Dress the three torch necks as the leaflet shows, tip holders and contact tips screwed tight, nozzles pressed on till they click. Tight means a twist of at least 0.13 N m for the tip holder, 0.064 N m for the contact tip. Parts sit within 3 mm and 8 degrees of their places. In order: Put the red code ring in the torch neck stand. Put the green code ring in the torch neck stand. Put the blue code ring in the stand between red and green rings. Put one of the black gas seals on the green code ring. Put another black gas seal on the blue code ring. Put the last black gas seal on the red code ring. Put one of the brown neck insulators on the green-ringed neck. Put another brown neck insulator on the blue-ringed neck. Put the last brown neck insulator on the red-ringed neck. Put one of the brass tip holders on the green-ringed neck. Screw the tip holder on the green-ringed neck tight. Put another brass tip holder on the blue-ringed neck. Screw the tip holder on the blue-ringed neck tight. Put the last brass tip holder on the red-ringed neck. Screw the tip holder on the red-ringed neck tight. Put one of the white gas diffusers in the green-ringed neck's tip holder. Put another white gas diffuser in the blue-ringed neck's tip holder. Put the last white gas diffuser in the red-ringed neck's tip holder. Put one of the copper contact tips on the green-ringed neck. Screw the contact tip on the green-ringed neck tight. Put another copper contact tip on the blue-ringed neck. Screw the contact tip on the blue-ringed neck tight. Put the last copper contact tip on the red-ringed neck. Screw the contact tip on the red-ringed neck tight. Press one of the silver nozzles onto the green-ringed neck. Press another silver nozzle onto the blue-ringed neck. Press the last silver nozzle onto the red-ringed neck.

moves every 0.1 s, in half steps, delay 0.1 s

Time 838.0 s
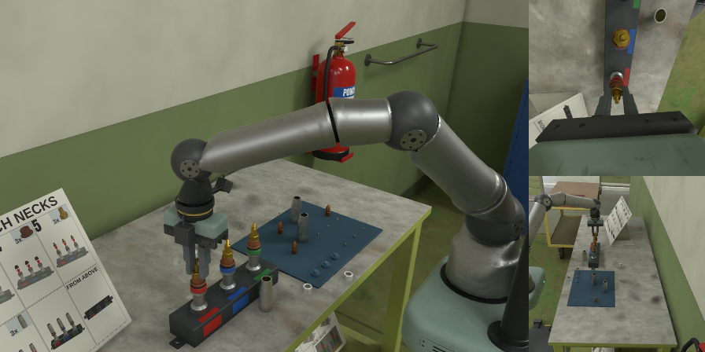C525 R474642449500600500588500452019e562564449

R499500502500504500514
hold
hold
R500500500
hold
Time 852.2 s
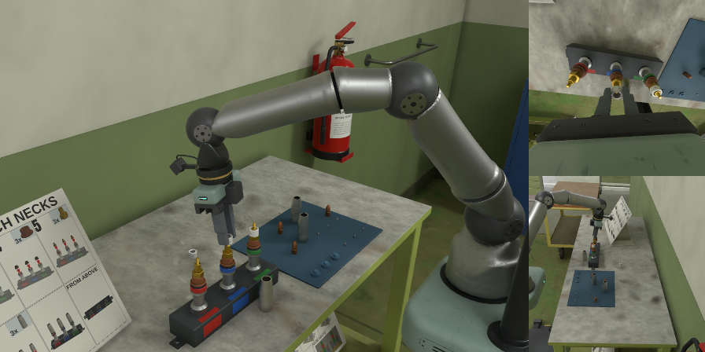C525 R487635465516598493539500592020e565555464

R500522500e497506491
R500514500
hold
hold
hold
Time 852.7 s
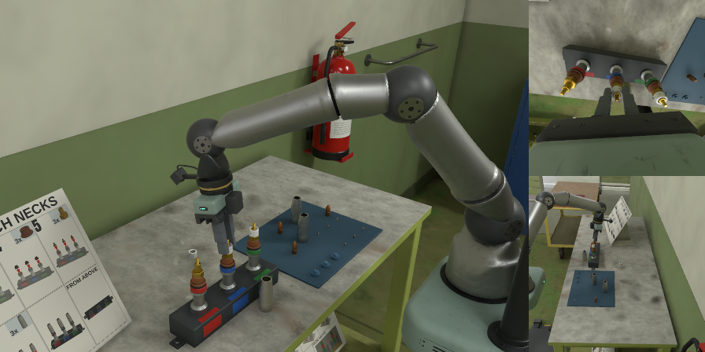C525 R487639465516598493539500592020e565556463

R500502500500500500515
hold
hold
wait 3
R499482502
R498464506
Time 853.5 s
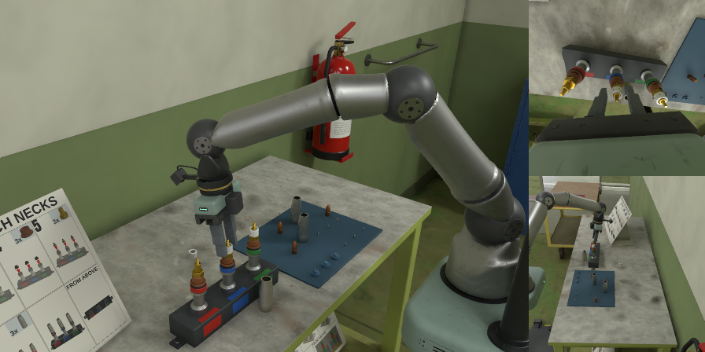C525 R487639465516598493539500592035e564556463

R491456520501502503500
R480460535
R471494556503500505500
R463536568504500508500
R461558571502502507500
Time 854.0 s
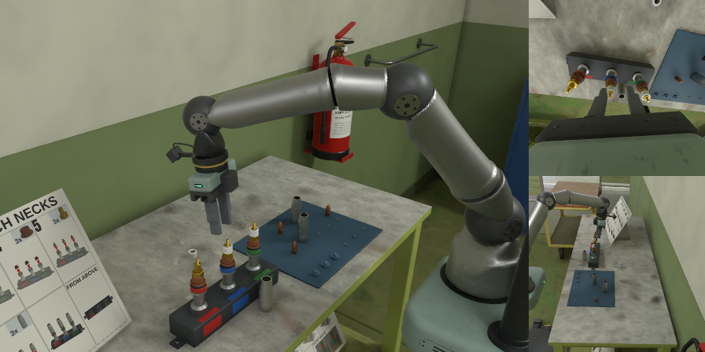C525 R483631473513599494540500592035e564556467

R461564571502502507500
R461566571504502508500
R461566571504502508500
R461566571503502509500
R461564571503502509500
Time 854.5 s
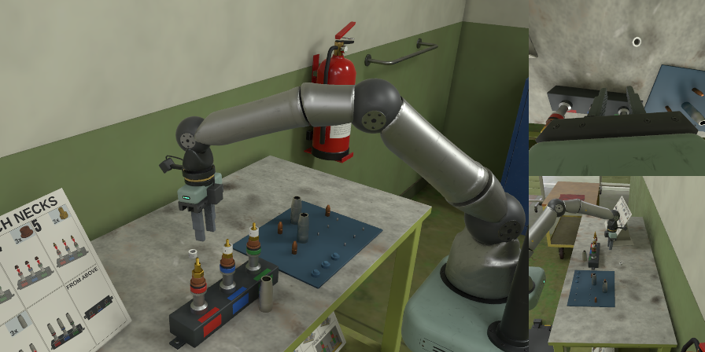C525 R472649493507600497541500591035e553566474

R463564568504500508500e464548526
R467562563504500508500e466548525
R478552541
R489538520501502503500
R496520505
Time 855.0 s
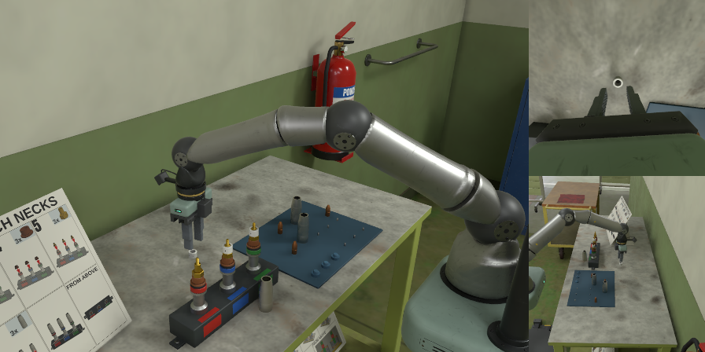C525 R463666511501600499542500591035e544579482

R499508502
hold
hold
R500508500
R500518500
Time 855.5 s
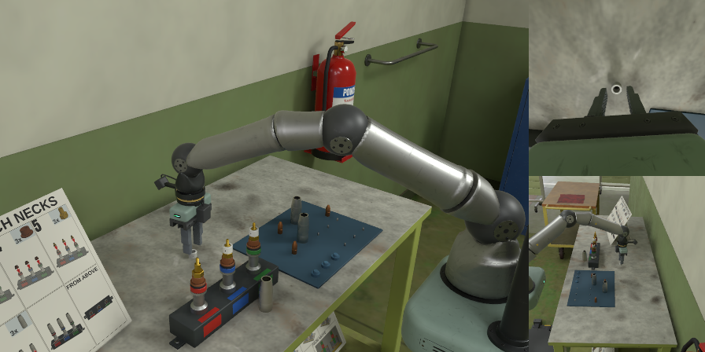C525 R463669511500600500543500590035e543580482

R498522499
R498520499
R500514500
hold
hold
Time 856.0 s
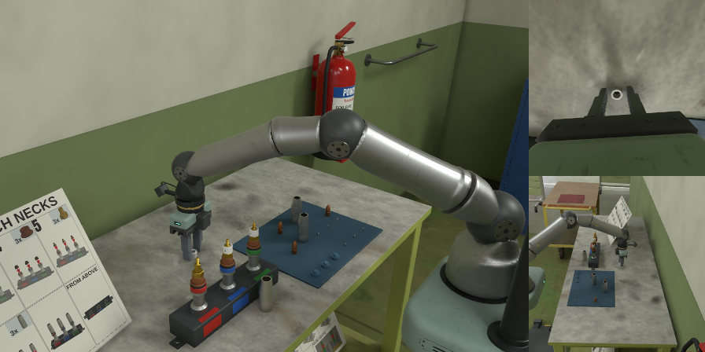C525 R463674511500600500543500590035e542582483

R500500500500500500465
hold
hold
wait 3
R501484498
R499462496
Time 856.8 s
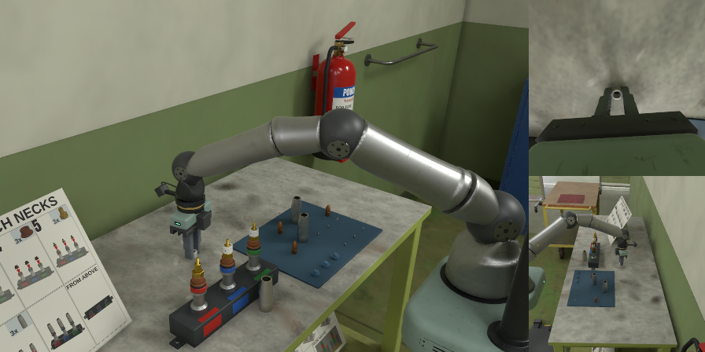C525 R463674511500600500543500590020e542582483

R503436484
R506420470
R511420449
R513430430
R515442418
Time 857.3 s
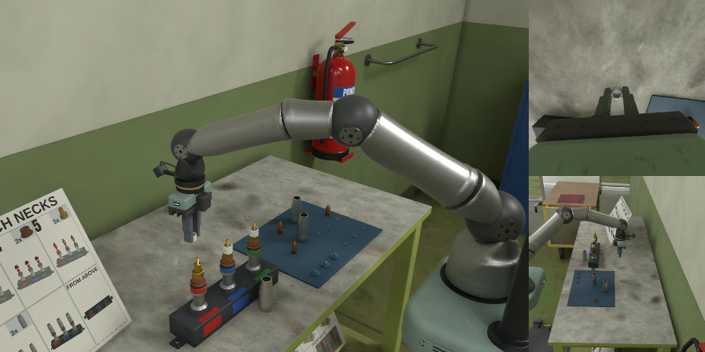C525 R464657504500600500543500590020e547573479

R516452413
R517456411e529472451
R517456411
R516456408
R517456411500500500500
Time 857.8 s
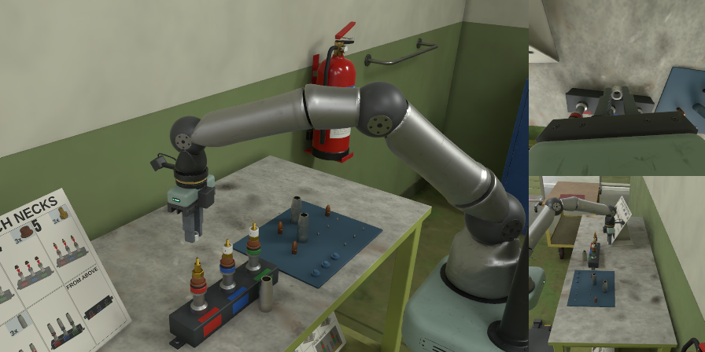C525 R468642480500600500543500590020e556564467

R517456411
R517456411
R515460417
R514470427
R509492453
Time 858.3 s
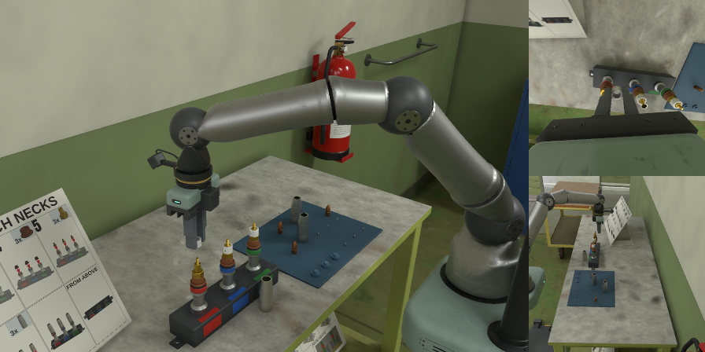C525 R473630456500600500543500590020e563560457

R504510476
R501512492
hold
hold
hold
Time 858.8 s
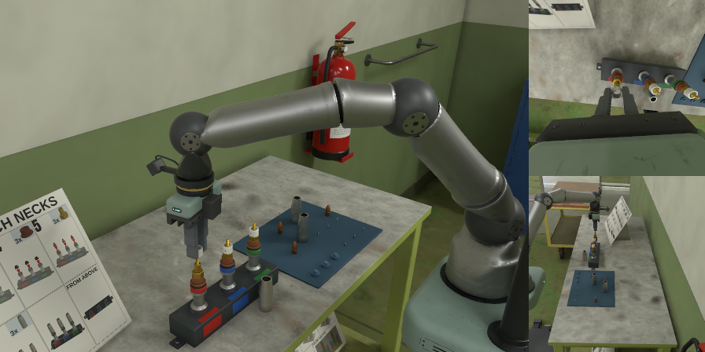C525 R474630449500600500543500590020e564560455

R500514500
R500526500
R500530500
R500528500
R500526500
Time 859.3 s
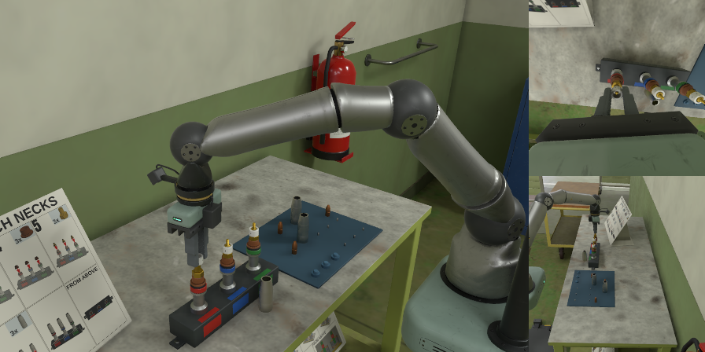C525 R474636449500600500543500590020e563560454

R500522500
R500512500
hold
hold
R500502500500500500515
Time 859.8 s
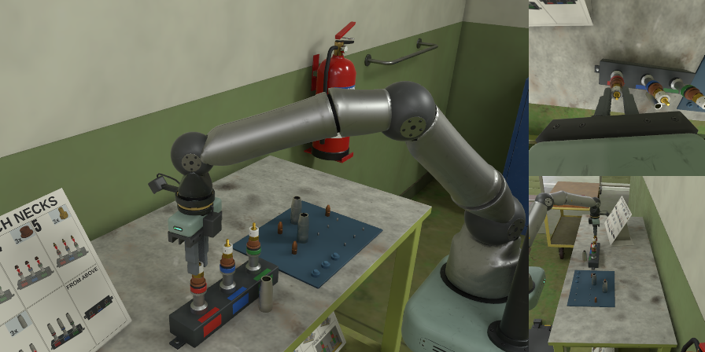C525 R474639449500600500543500590020e562561454

hold
hold
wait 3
R499482502
R503460505500498500500
R509434516500490500500
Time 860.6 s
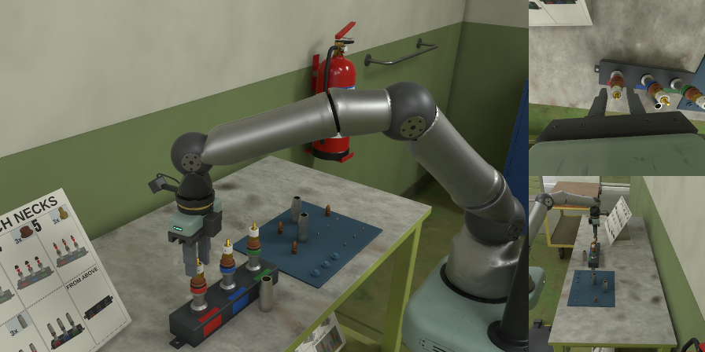C525 R474638449500600500543500590035e563561454

R520420530500482500500e528470518
R537436554500470500500
R550464571500456500500
R556492584500450500500
R558514585501450498492
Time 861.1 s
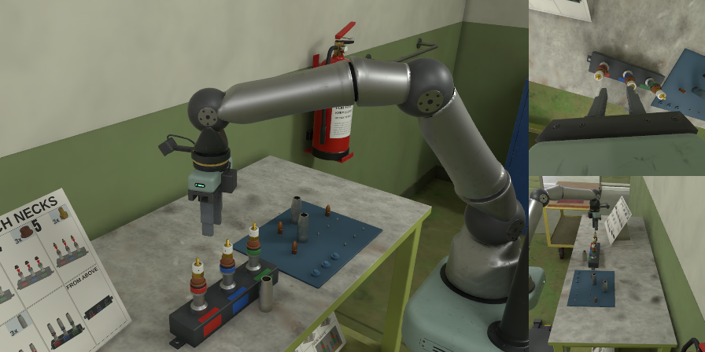C525 R482622460499600500520500598035e572551461

R556522586501450498500
R556524586500450500500
R558524585500450500500
R558524585503450499500
R556526586501450498500
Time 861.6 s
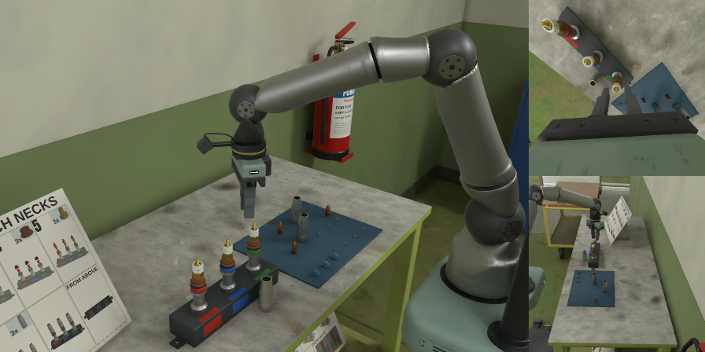C525 R498628484500600499472500596027e584542474

R556526584500450500500e529486527
R556524584500450500500
R556524584500448500500
R557526589500448500500
R558524585502450501500
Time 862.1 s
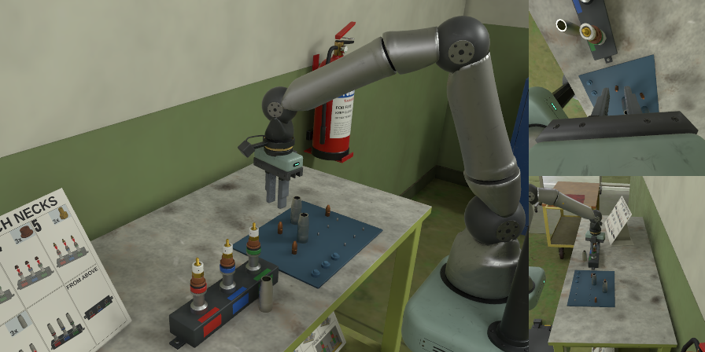C525 R514635508500600499430500571027e592538482

R556524584502450501500
R556524584501450498500
R558524585501450498500
R558526587500450500500
R556526586500450500500
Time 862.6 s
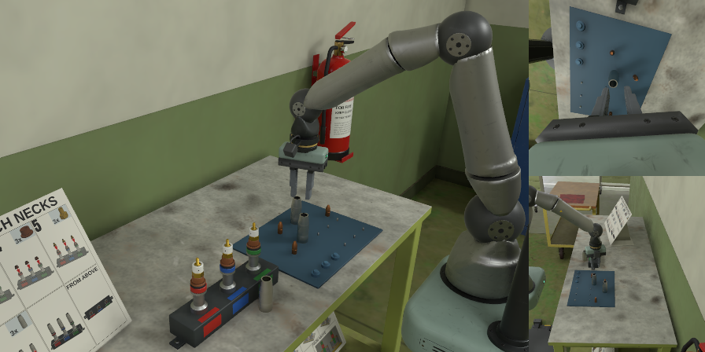C525 R530642532500600500405500530027e596537491

R556524584502448501500
R556524584502448501500e494506530
R555530582500452500500
R546548570500458500500
R538564557502466501500
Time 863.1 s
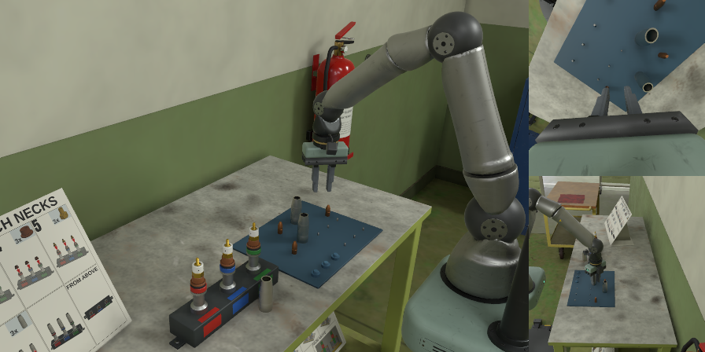C525 R546649555500600499402500482027e595538500

R521560532502480501500
R508544513500492500500
R503522503
hold
hold
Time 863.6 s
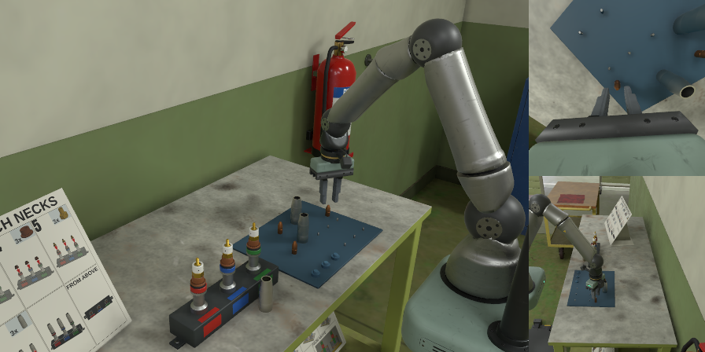C525 R551663564500600499406500466027e589543509

hold
R498516499e500504513
R498532499e498510525
R500538500e497512527
R499534497e497512527
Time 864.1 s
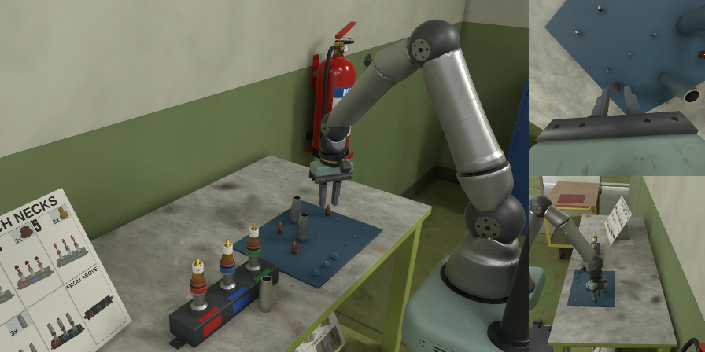C525 R551666564500600500406500466027e589544512

R499522497e500506519
R500508500e503502509
Re503500503
hold
hold
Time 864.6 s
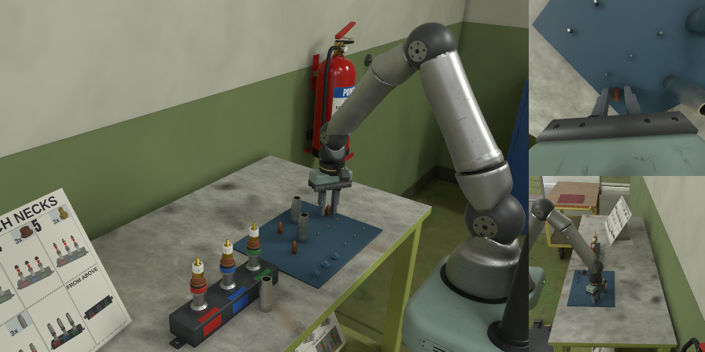C525 R551671563500600500406500466027e589546516

R500500500500500500473
hold
hold
hold
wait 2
R499482497
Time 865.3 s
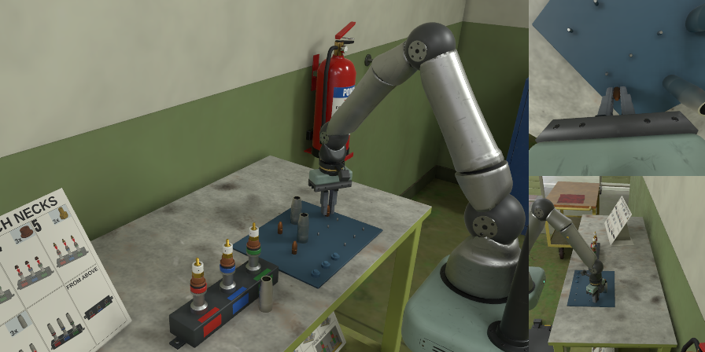C525 R551671563500600500406500466012e589546516

R496462494500498500500
R485442476500492500500
R472430457500486500500
R460438436500482500500
R452456423500478500500
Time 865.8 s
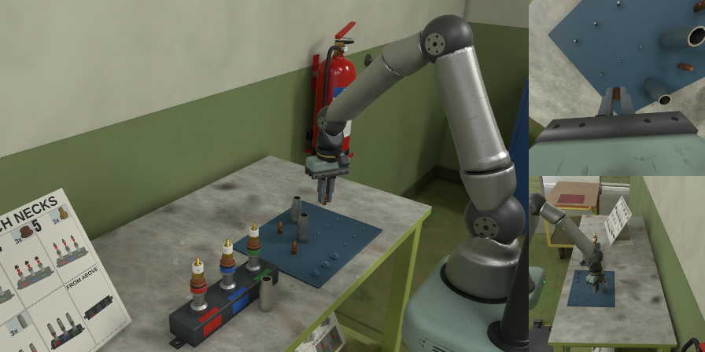C525 R546657556499600500409500459012e595541509

R447464417501476498500
R446464415500476500500
R446466417500476500500
R447466417498476499500
R447466417498476499500
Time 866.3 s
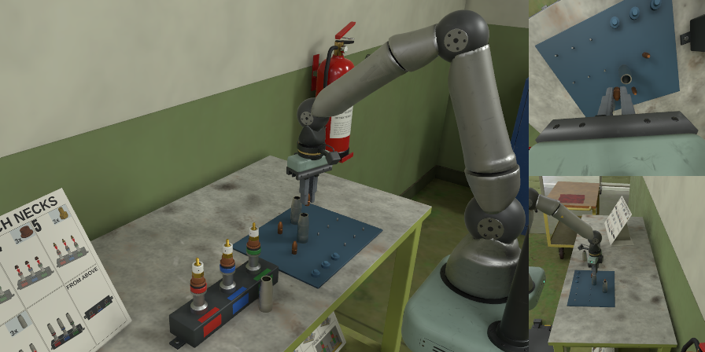C525 R532647533500600501421501439012e597537498

R447464417500476500500
R446464417500474500500
R446466415497474501500
R447468417497476501500
R447466417500476500500
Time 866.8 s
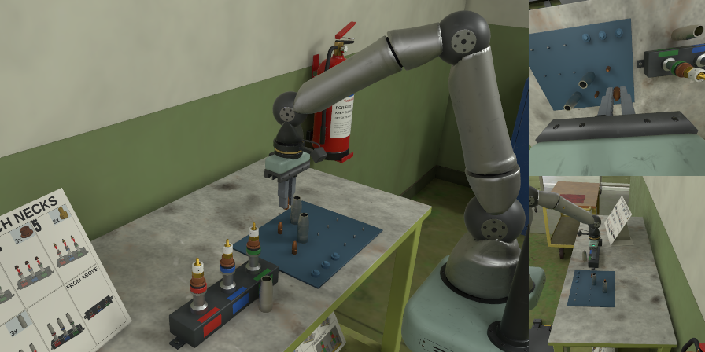C525 R517637510500600500438500422012e596537493

R447464417500476500500
R447466417500476500500
R450470422500478500500e471510480
R456476430500480500500
R472494453500486500500
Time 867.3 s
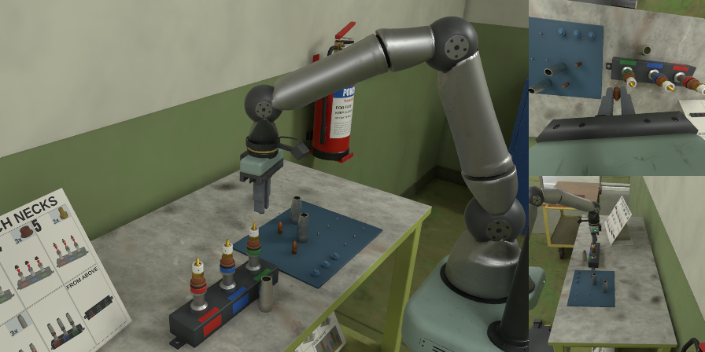C525 R503628487500600500457500410012e589539488

R486512479499494502500
R496514492497498501500
hold
R499500502500500500500
hold
R500500500
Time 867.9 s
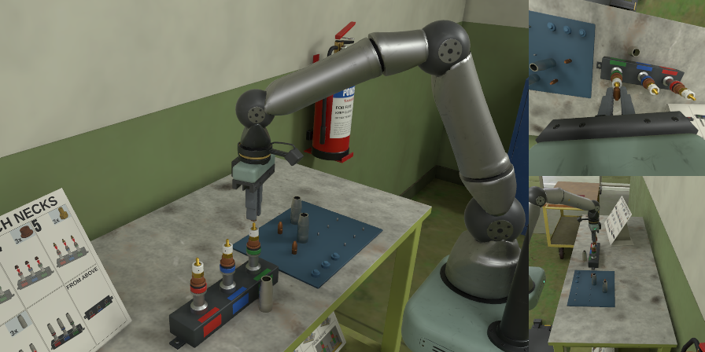C525 R500629482500600500461500408012e585541487

hold
R500502500
R502504501
R503508499
R501512498
R500516500
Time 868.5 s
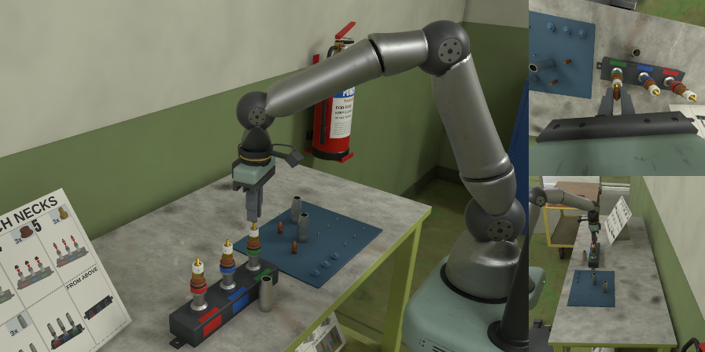C525 R500631482500600500461500408012e585541487

R500516500
R500512500
hold
hold
R500502500500534500500
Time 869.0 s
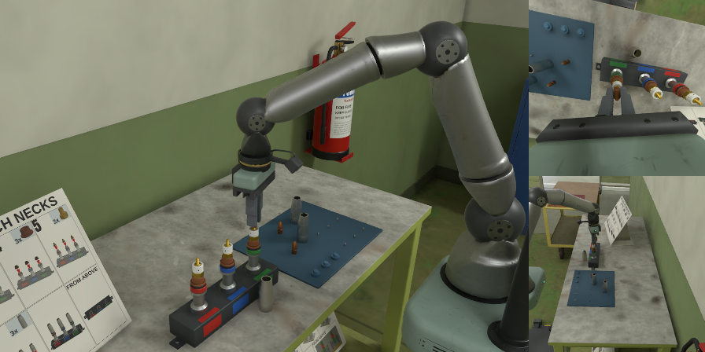C525 R500633482500600500461500408012e584541487

R500502500500570500500
R500502500500592500500
R500502500500606500500
R500502500500612500500
R500502500500612500500
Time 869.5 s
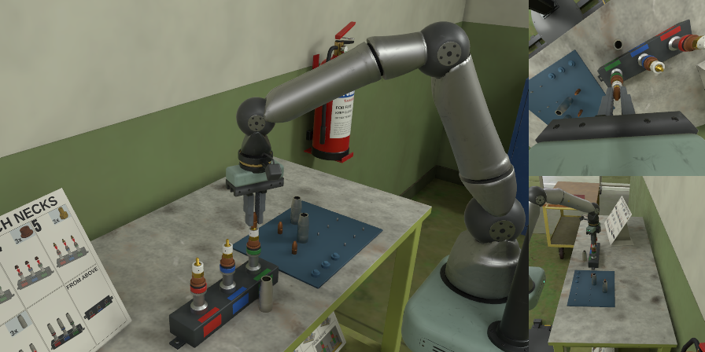C525 R500633482500600500408500461012e584541485

R500502500500612500500
R500502500500612500500e497502476
R500502500500614500500
R498502499500614500500
R498502499500612500500
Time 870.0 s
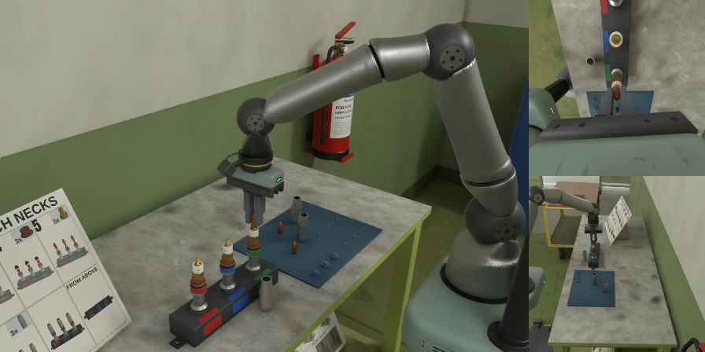C525 R500633482500600500423500564012e584541480

R498502499500612500500
R498502499500612500500
R498502499500612500500
R498502499500612500500
R498502499500614500500
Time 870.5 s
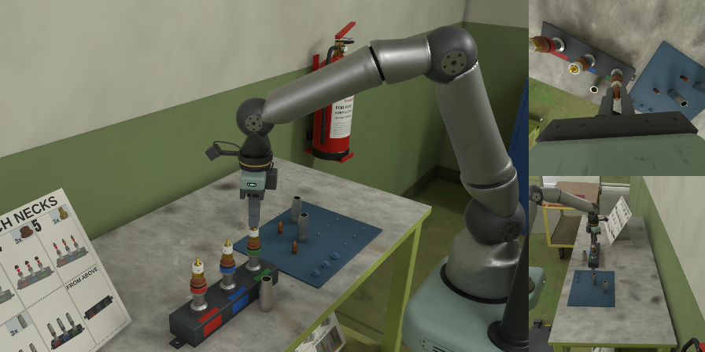C525 R500633482500600500520500598012e584541476

R498502499500614500500e498502474
R500502500500612500500
R500502500500612500500
R499502502500612500500
R500502500500612500500
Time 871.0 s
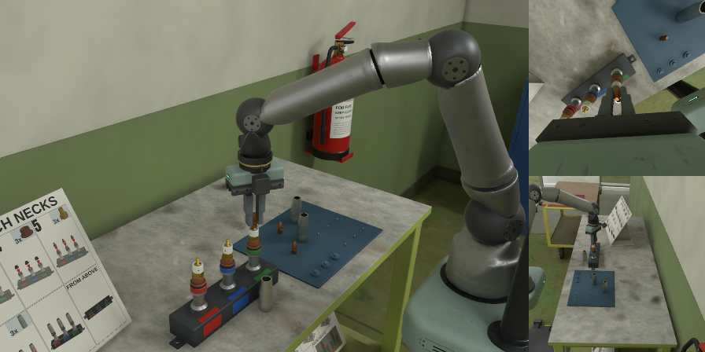C525 R500633482500600500596500527012e583542470

R500502500500614500500
R500502500500614500500e497508472
R500502500500610500500
R500502500502596501500
R500502500502580501500
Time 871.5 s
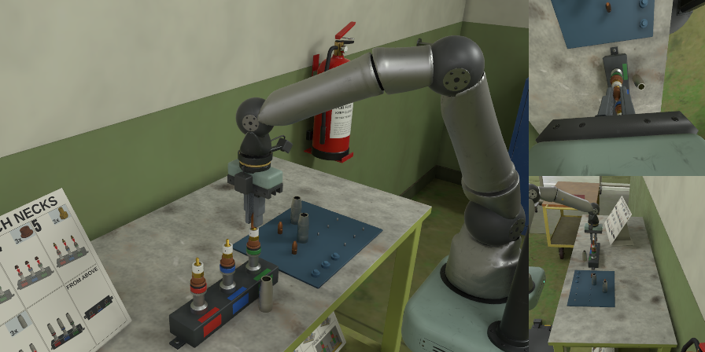C525 R500634482500600500570500429012e583544463

R500502500500546500500
R500500500500516500500
hold
hold
R500502500500498500510
R500502500500498500509
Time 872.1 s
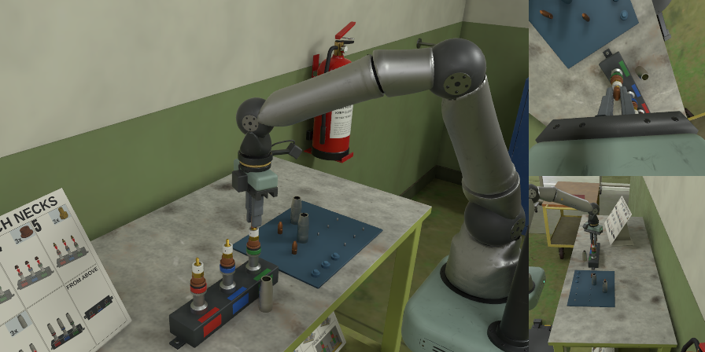C525 R500634482500600500547500411012e583544461

hold
hold
R500500500500496500500
R500500500500468500500
R500498500500438500500
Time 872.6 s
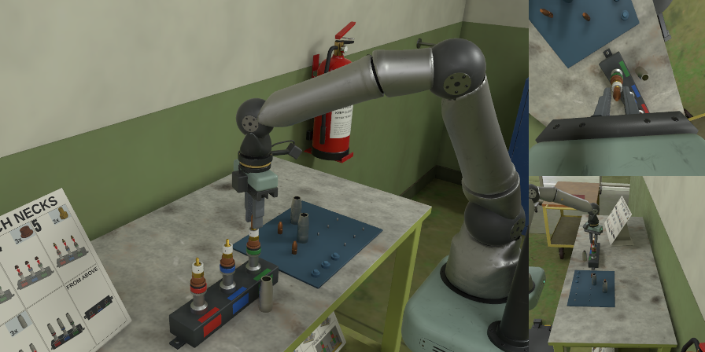C525 R500634482500600500548500412021e583544461

R499498502500416500500
R499500502500400500500
R500500500500394500500
R500500500500394500500
R500500500500394500500e501498515
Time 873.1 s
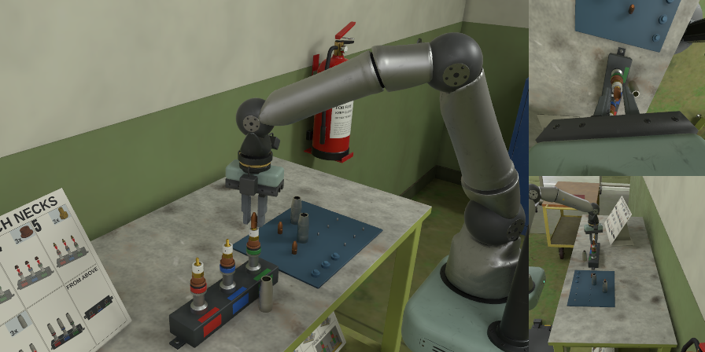C525 R500634482500600500597500476021e583543467

R500500500500394500500
R501500498500394500500
R499500502500394500500
R500500500501396498500
R500500500500394500500
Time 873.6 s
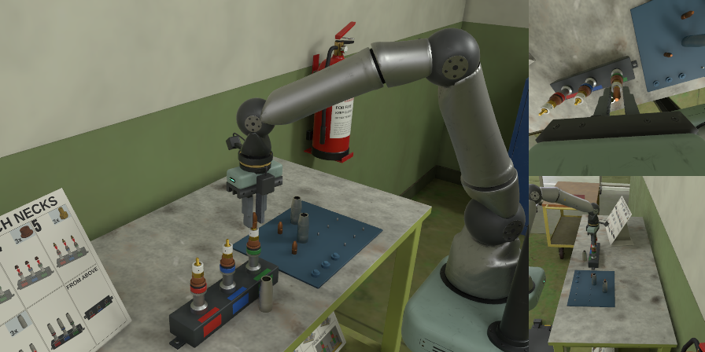C525 R500634482500600500571500570021e584542472

R500500500500394500500
R500500500500394500500
R500500500500394500500
R500500500500394500500e499498510
R500500500500396500500
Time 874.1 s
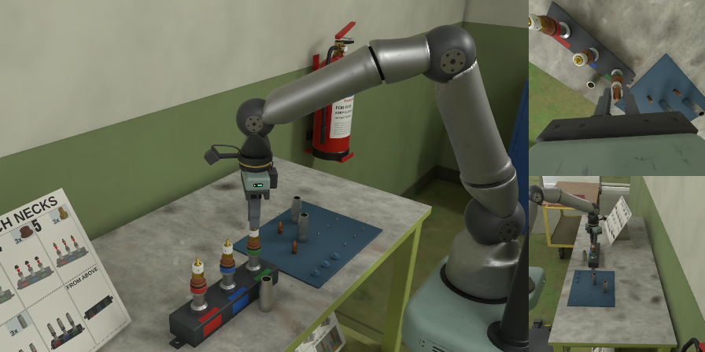C525 R500634482500600500477500597021e584541478

R500500500500394500500
R499500502500394500500
R500500500500394500500
R501500498500394500500
R500500500500396500500
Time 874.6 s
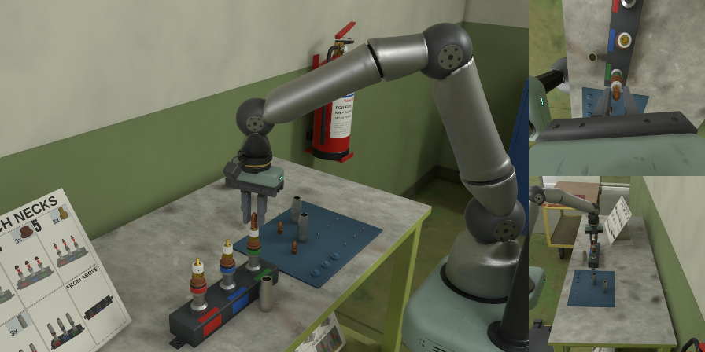C525 R500634482500600500405500531021e584541482

R500500500500408500500
R500500500500424500500
R501500498500452500500
R500500500500480500479
R500500500500494500500
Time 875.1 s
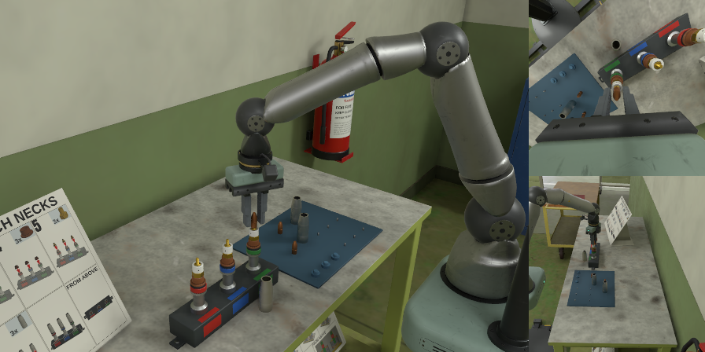C525 R500634482500600500410500456021e584541485

hold
hold
R500500500500506500500
R500500500500534500500
R500500500500564500500e499500483
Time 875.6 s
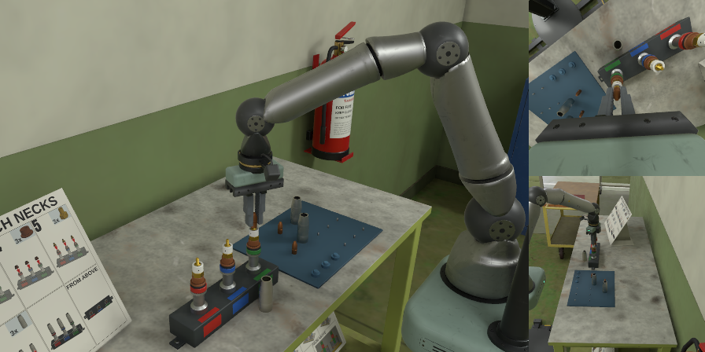C525 R500634482500600500411500455012e584541485

R500500500500588500500
R500500500500604500500
R500500500500608500500
R498500499500610500500
R498500499500610500500
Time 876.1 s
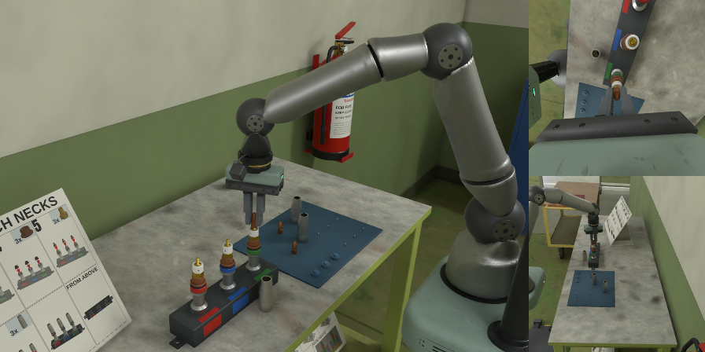C525 R500634482500600500407500537012e584541481

R498500499500610500500
R498502499500608500500
R498502499500610500500
R498502499500610500500e499502477
R498502499500610500500
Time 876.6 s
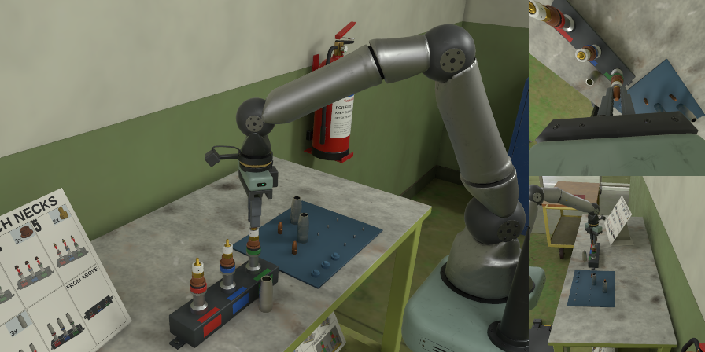C525 R500634482500600500487500599012e584541477

R498502499500610500500
R498502499500610500500
R500502500500610500500
R500502500500610500500
R500502500500610500500
